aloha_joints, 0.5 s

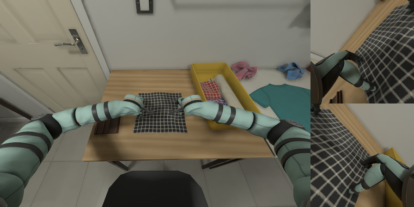R joints 51 47 -60 112 51 -92 102, 495 -137 12, 1 0 -100, 100 -1 1, 72, tips 13 -3 105, 18 82 105, 4 81 106. L joints 56 38 -64 106 51 -96 107, 502 78 12, 3 -1 -100, -100 1 -3, 75, tips 13 5 104, 17 -83 105, 3 -81 105. Torso joints 234. Base. Head 0 46. Camera 142 0 549, 59 0 -81, 0 -100 0
[0.981, 0.662, -1.125, 1.859, 0.881, -1.675, 1.862, 0.93, 0.013, 0.005, 0.104, 0.017, -0.083, 0.105, 0.003, -0.081, 0.105, 0.892, 0.819, -1.055, 1.954, 0.892, -1.614, 1.783, 0.90, 0.013, -0.003, 0.105, 0.018, 0.082, 0.105, 0.004, 0.081, 0.106, 0.234, 0.000, 0.000, 0.000, -0.001, 0.801]

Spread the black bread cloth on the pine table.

[0.978, 0.660, -1.128, 1.857, 0.871, -1.670, 1.862, 0.99, 0.014, 0.006, 0.104, 0.017, -0.085, 0.105, 0.003, -0.088, 0.105, 0.892, 0.818, -1.056, 1.948, 0.894, -1.608, 1.779, 1.00, 0.013, -0.008, 0.104, 0.018, 0.084, 0.105, 0.003, 0.089, 0.105, 0.233, 0.000, 0.000, 0.000, -0.001, 0.801]
